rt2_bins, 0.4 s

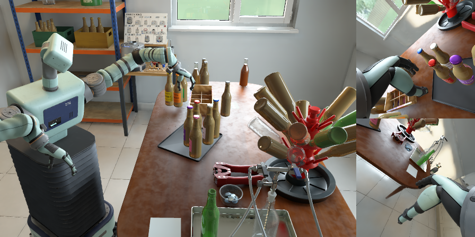R 469 -242 218, 0 0 -100, 94 34 0, 81, tips 13 -10 103, 18 89 104, 3 90 105. L 519 484 287, -1 0 -100, -70 -71 0, 46, tips 13 -10 104, 20 -69 105, 6 -68 105. Base. Camera 1291 -691 899, -50 72 -49, 82 57 0

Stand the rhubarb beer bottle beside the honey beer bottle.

0 128 128 128 128 128 128 0 128 128 128 128 128 128 128 128 128 172 89 122 128 127 72 107 128 128 128 128 128 128 128 128 128 128 128 128
